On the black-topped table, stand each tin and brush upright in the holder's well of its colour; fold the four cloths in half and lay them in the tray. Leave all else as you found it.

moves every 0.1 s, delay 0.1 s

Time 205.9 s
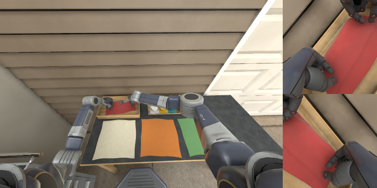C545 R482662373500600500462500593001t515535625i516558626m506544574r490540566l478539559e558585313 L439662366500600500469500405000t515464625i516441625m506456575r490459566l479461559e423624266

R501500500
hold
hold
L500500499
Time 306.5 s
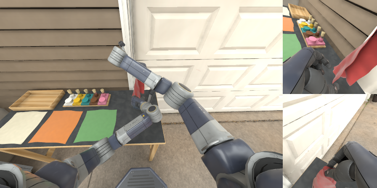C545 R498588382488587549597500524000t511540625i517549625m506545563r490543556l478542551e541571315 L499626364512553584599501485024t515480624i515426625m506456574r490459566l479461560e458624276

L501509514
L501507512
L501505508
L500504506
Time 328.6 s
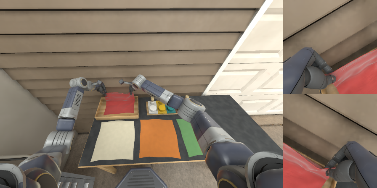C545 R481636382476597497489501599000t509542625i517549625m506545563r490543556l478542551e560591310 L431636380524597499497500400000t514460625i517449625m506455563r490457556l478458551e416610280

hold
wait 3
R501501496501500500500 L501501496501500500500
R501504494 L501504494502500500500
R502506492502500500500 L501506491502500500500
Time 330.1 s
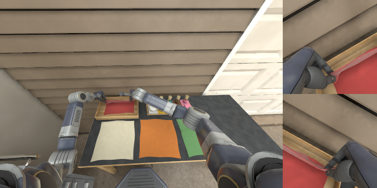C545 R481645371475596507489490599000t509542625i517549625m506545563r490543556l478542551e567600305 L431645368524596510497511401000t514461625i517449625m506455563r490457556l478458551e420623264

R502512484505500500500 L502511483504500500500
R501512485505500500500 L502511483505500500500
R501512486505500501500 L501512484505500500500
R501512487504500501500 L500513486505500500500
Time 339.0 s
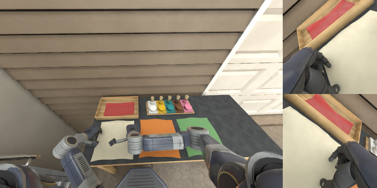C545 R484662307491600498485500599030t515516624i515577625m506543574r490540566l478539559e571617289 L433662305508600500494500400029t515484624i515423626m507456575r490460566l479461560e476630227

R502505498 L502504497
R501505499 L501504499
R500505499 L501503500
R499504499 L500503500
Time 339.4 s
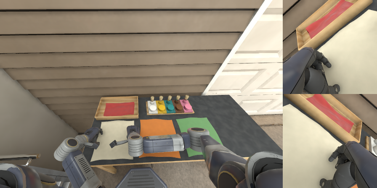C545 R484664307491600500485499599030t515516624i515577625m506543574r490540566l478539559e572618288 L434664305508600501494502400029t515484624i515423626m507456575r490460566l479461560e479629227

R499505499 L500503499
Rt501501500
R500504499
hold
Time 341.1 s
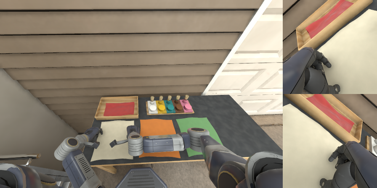C545 R484664307491600499485500599029t515516624i515577625m506543574r490540566l478539559e572618289 L434664305508600501494501400029t515484625i515424626m507456575r490460566l479461560e478630227

R500502500t500505500i500495500 Lt500494499i500505500
Ri500495500 Lt500493499i500505500
Rt501505500i500495500 Lt500498500i500506500
Rt501506500i500495500 Lt500498500i500506500
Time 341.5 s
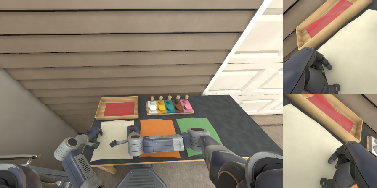C545 R484664307491600499485500599024t514518625i515570625m506543574r490540566l478539559e572618289 L434664305508600501494501400024t515482625i515430626m507456575r490460566l479461560e479630227

Rt501503500i500495500 Li500506500
Rt500501500i500495500 Li500506500
Ri500495500 Li501506500
Ri500495500 Li501506500
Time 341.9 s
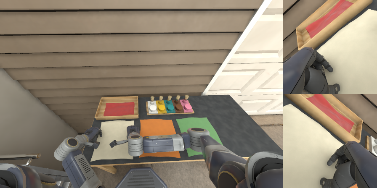C545 R484664307491600499485500599021t515518625i515563626m506543574r490540566l478539559e572618289 L434664305508600501494501400020t515483625i515438626m507456575r490460566l479461560e479630227

Ri501495500 Li501506500
R500503500i501494500 Li501506500
Ri501494500 Li501506499
Ri500494500 Li501506499
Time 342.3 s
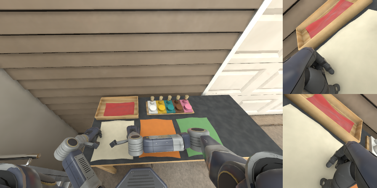C545 R484664307491600499485499599019t514517625i516558626m506543574r490540566l478539559e572618289 L434664305508600501494501400017t515483625i516444626m507456575r490460566l479461560e479630227

Ri501494500 Li500505499
Ri501494499
Rt501504500 Li500504499
Rt501510499i501495499r500500499 Lt500490499m500500499l500500499
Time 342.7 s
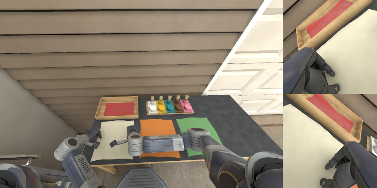C545 R484664307491600499485500599015t514517625i517551625m506543574r490540566l478539559e572618289 L434664305508600501494501400014t515483625i517450625m507456575r490460566l479461560e479630227

Rt500508499i500498499r500501500 Lt500491499l501500500
Rt501506499i499500500r500501500 Lt500494499
Rt501509499i500497499m500500499r500500499 Lt500490498i501505498
Rt501513498i501492497m500500497r500500497l501501498 Lt500494500i500501500
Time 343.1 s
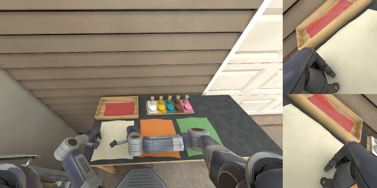C545 R484664307491600499485500599011t514519625i517547624m506543574r490541566l478539559e572618289 L434664305508600501494501400010t515480625i517453624m507456574r490460566l479461560e479630227

Rt502516498i502490496 Lt500490499i501504499r500500499l500500499
Rt501507499i500501500m500500501r500500501l500500501 Lt500487498i501507497m500500497r500500497l500500497
Rt501509499i500501500m500500501r500500501l500500501 Lt500494499i500499500m500500501r500500501l499500500
Rt500505500i499505502m500500502r500500502 Lt500493499i500501500m500501500r500500501l500500501
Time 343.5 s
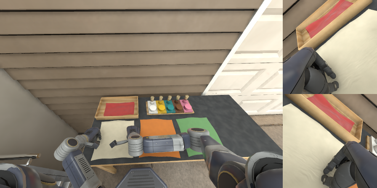C545 R484664307491600499485500599001t515525624i519539621m506543572r490541564l479539558e572618289 L434664305508600501494501400002t515474624i518458622m507456573r490460565l479461559e479630227

R500503501t501510499i499500500m500500499r500500499l500500499 Lt500498500i499495502m500500502
Rt500505500i499507503m500500501r500500501l500500501 L501502500t500493499i500501500m500500499r500500499l501500500
Rt501510499i500501501r500499500l501500500 Lt501489498i501505498m500500497r500500497l500500497
R500503502t501514497i501497498m500500498r500500498l500500498 L500503501t501487497i501508496l501500497
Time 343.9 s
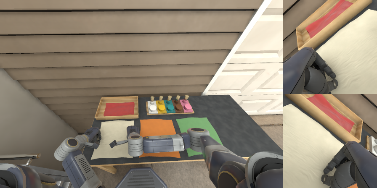C545 R484664307491600499485500599002t515525625i518541622m506543573r490540565l479539559e572618289 L434664305508600501494502400001t515472624i518456623m507456574r490460566l479461559e479629227

Rt501515497i501493497m500500497r500500497l501500497 Lm500500497r500500497
Rm500500497r500500497 L500502501m500500497r500500497l501499497
Rm500500497r500500497l501501498 Li501504498m500500497
Rt501512497m500500497r500500497l500500498 Lm500500497r500500497
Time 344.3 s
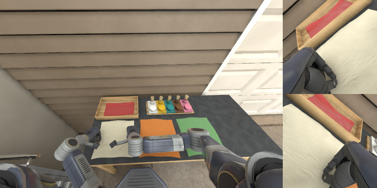C545 R484664307491600499484500599000t515529624i519540621m506543571r490540563l479539556e571618289 L434664305508600501494501400000t515469624i518459622m507456570r490460562l479461556e479629227

Rt501513497m500500497r500500497l500500498 Lm500500497r500500497l500500498
Rm500500497r500500497l500500498 Lm500500497l500500498
Rm500500497l500501498 Lm500500497r500499498l500500498
R500500500500500500500m500500497r500501498l500501498 L500500500500500500500r500499498l500499499
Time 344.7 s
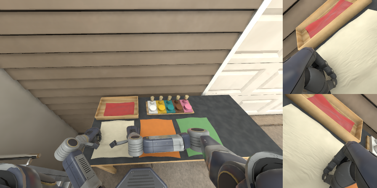C545 R484664307491600499484500599000t515529625i519539621m506543567r490540559l479540554e571618289 L434664305508600501494501400000t515469624i519459622m507456566r490460559l479460553e479629227

Rm500501498l500501498 Lm500499498l500499499
Rm500501498r500501499 Lr499499499
Rr499501499l500501499 Lm500499499l500499499
Rm500501499r499501499 Lr499499499
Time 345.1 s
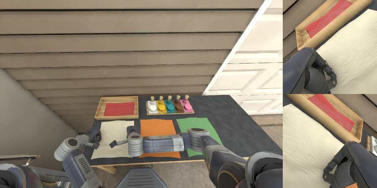C545 R484664306491600498484500599000t514531624i519540622m506544564r490541557l478541552e572618288 L434664304508600501494501400000t514468624i519459622m507456563r490459557l479459552e479629226

R500499500t502510497i501497498 L500499500
R500496500t502501499i499509503m500500503r500500502l500499501 L500496500t501500500i498494502m500501503r500500502l500501501
R500493500t501486501i497530505m500498507r500499506l501498506 L500493500t501514501i498473505m500502507r500501506l501502505
R500493500t501477501i497541503m500500508l501498505 L500493501499500500500t501523501i496456504m500500508l501503506
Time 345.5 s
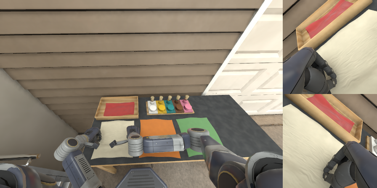C545 R484664306491600499485500599000t514532624i519543623m506545563r490542557l478541551e572618288 L434663304508600501494501400000t514468624i519457623m507455563r490458556l478459551e479629226

R500495502500501499500t500479501i497532501m500500506l500499503 L499495502498500500500t500521501i497467501m500499507r500501507l501501506
R500497504i499518498m500500505r500500502l500500502 L499498503i498481498m500500505
R501499503t500495499i499506499r500500502 L499500503r500501503l500500503
R501500501r500500502
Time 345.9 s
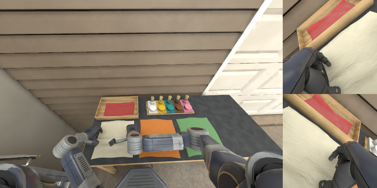C545 R484661308491600499485500599038t515511625i515582626m506544572r490541562l478539556e571618289 L434661306508600499494499400037t515489625i515418626m507456573r490460565l479461558e476631227

Ri500501500r500500502l500500502 Lr500500501
Rr500500502
hold
Rl501500501
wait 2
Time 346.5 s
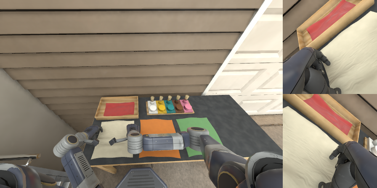C545 R484662308491600499485500599041t515508624i515585625m506543574r490541566l479539560e571618289 L434662306508600499494500400040t515491625i515415625m507457574r490460566l479461560e475631227

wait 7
R500504500499500500500 L501503499499500500500
R500507500497500500500 L501505499498500500500
R500506499 L500502500
R500504499 L500500500
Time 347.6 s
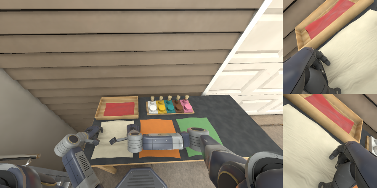C545 R484664308491600496485503599041t515508624i515585625m506543574r490541566l479539560e571618289 L434663306508600497494498400040t515491625i515415625m507457574r490460566l479461560e475631227

R500504499 L500501499
R500504499 L501503498
R500505499 L501503499
L500503500
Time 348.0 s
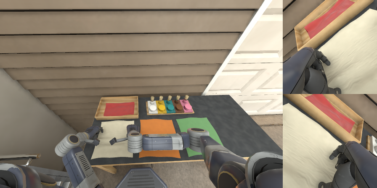C545 R484664309491600497485502599041t515508624i515584625m506543574r490541566l479539560e571618288 L434664306508600497494498400040t515491625i515415625m507457574r490460566l479461560e475631227

L500503500
L500504499
Ri500502501
L500503499i500498501
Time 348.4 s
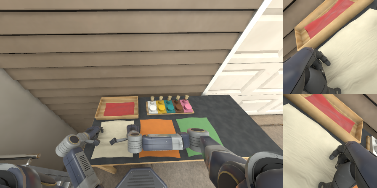C545 R484665309491600498485501599041t515508624i515584625m506543574r490541566l479539560e571618288 L434664307508600498494499400039t515491625i515416625m507457574r490460566l479461560e475631227

R500505499
Lt501501499
Ri501502500
L500504500
R501504499
Li500497500
R500504500i501502500
Li499496499
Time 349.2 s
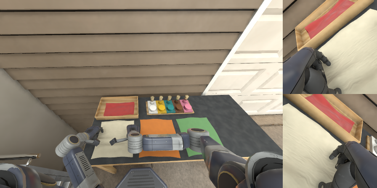C545 R484664309491600498486501599041t515508624i515585625m506543574r490541566l479539560e571618288 L434664307508600499494499400040t515492624i515417626m507457574r490460566l479461560e475631228

Ri500502500
Li499496499
Rt500506500i500496500 L500503499t500494500i500504500
Rt500513500i500488500 Lt500487501i500511501
Rt500502500i500498500 Lt500486500i501514500m500500499r500500498l500500499
Rt500510499i501487499m500500499r500500499l500500499 Lt501477496i502526496m500500497r500500497l501500497
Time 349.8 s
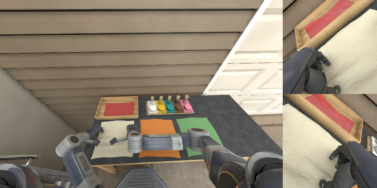C545 R484664309491600498486501599032t515516624i515582625m506543574r490541566l479539560e571618288 L434664307508600499494499400031t515484624i515418626m507457574r490460566l479461560e475631227

Rt501521496i502475496m500500497r500500497l500500497 L500504497t502471491i504536490
Rt502532492i503466492 Lt502473491i504534489m500500497r500500497l501499497
Rt503527492i504466491m500500497r500500497l501500497 Lt501485496i502517495m500500497r500500497l501499497
R500503497t502517494i503480493m500500497r500500497l501501498 L500500499t499521506i498478506m500500502r500500502l500500502
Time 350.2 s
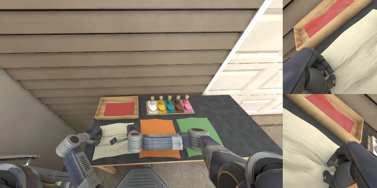C545 R484665308491600497485502599000t516538620i517557621m507543571r490541563l479539557e571618288 L434665306508600497494498400000t516460619i517446620m507457570r490460562l479461556e476631227

R500499499500500500500t501506499i501493499m500500497l501501498 Lt499525506i498475506m499499503r500500502l500500502
Rt500507499i500493499m500500497r500500497l500500498 Lt499528505i498472505
Rt501508499i501492498m500500497l500500498 L501502499t499522502i498476502m500500502r500500502l500500502
R500501500t501510497i501489496m500500497r500501497l500500498 Lt498516500i498479501
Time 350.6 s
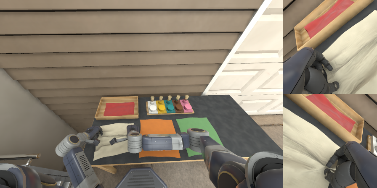C545 R484665309491600497485502599000t516539621i517555622m507544567r490540560l479540554e571619288 L434664306508600498494498400022t516481625i516432625m506456573r490460564l479461558e475631227

Rt502511497i502488496m500500497r500501497l500501498 Lt499508499
Rt501510497i501489496m500500497l500501498 Lt500496500i498483501m500500501
Rt501505499i501494498m500501498r500501498 L500504501t501489500
Rt500503500i500495499l500501499 Lt501488499
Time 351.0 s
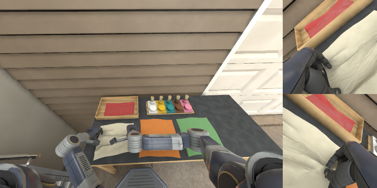C545 R484665309491600497485502599000t515540621i517556623m507544564r490541557l478541552e571618289 L434664306508600498494498400033t515489625i515426626m506457574r490460566l479461559e476631228

Rt500500501i500498500m500501499r500501499 Lt500492499i498486500
Rt501503499i501496499 L500503501t499506500i498475498
Rt501507498i501492498 L500499501i498474497
Rt501508497r499501500 L500496501t500508500i499476497
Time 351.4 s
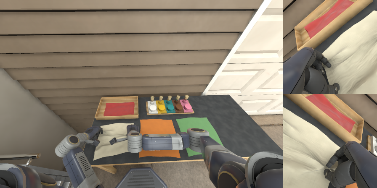C545 R484665309491600497485502599000t515539622i517555623m507545563r490542556l478542551e571618288 L434664306508600498494498400033t515484625i514416626m506456574r490460566l479461559e476631227

L500493501i501498500
Rt501509497i501492497 L501493498500499500500i501513502
L502496494501497500500i501516502
L502499491501497500500i501512501
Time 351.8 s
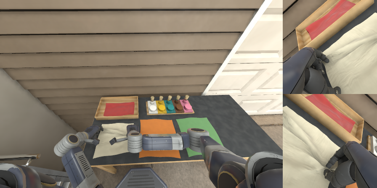C545 R484665308491600496485502599000t515538623i517554623m507545562r490543556l478542551e571618288 L434662306508600498495498400041t515489624i514410625m506456574r490460566l479461559e475631227

L502500491
L502501492i500502500
hold
hold
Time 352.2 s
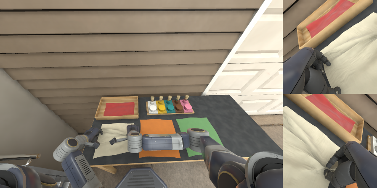C545 R484665308491600497485502599000t515538623i517554623m507545562r489543556l478542551e571618288 L435662302508600498497499400037t515489624i515418626m506456574r490460566l479461559e480629226

hold
L500496503
L501493507
L500494510
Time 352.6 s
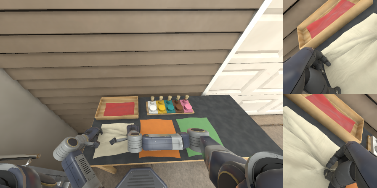C545 R484665308491600497485502599000t515538623i517554623m507545562r489543556l478542551e571618288 L435661303508600498497499400037t515489624i515418625m506456574r490460566l479461559e479629226

L500499511
L500504508
L500507504
L500505501
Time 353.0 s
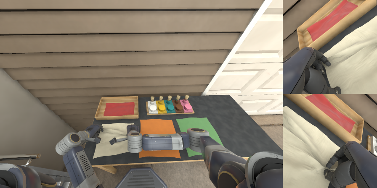C545 R484665308491600497485502599000t515538623i517554623m507545562r489543556l478542551e571618288 L435661307509600498497498400037t515489624i515418625m506456574r490460566l479461559e475631226

hold
hold
hold
L501501499
L501502499
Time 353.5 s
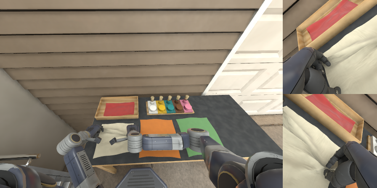C545 R484665308491600497485502599000t515538623i517554623m507545562r489543556l478542551e571618288 L435662308508600498497499400037t515489624i515418625m506456574r490460566l479461559e475631226

L500502499
L500502500
L500503500
L501503499
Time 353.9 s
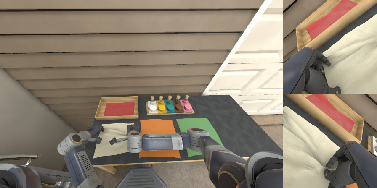C545 R484665308491600497485502599000t515538623i517554623m507545562r489543556l478542551e571618288 L435663308509600498497499400037t515489624i515418625m506456574r490460566l479461559e475631226

L501503499
L501504499
hold
L501504498
